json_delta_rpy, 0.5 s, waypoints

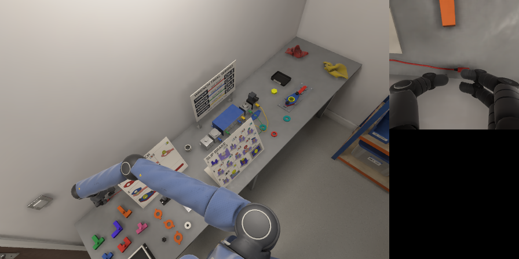R 980 51 844, 14 -3 -99, 22 98 0, 22, tips 0 -23 159, 15 22 160, -15 22 160. Base. Camera 105 -117 2245, 40 -35 -85, -81 -57 -14

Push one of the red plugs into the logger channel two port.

{"arm": {"position": {"x": 1.2, "y": -5.8, "z": -36.4}, "rotation": {"roll": 0.1, "pitch": 0.0, "yaw": 0.5}, "thumb": {"thumb_x": 0.0, "thumb_y": 0.1, "thumb_z": 0.0}, "index": {"index_x": 0.0, "index_y": 0.1, "index_z": -0.1}, "middle": {"middle_x": 0.0, "middle_y": 0.1, "middle_z": -0.1}}}
